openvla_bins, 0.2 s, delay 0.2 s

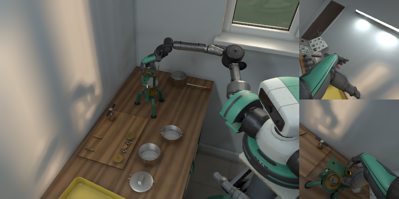R -8 -145 1448, 1 75 66, -94 -21 26, 26, tips 15 26 124, 23 67 125, 6 67 125, -10 42 56, -22 41 51. L 125 207 576, -73 -41 55, 68 -35 65, 96, tips 15 12 123, 21 -106 124, 4 -106 125, -13 -107 122, -28 -104 102. Base. Camera 1068, 0 -76 -64

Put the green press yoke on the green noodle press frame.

130 133 131 129 128 128 31 128 128 128 128 128 128 128 128 128 128 128 128 128 128 128 128 128 128 128 128 128 255 128 128 128 128 128 128 128 128 128 128 128 128 128 128 128 128 128 128
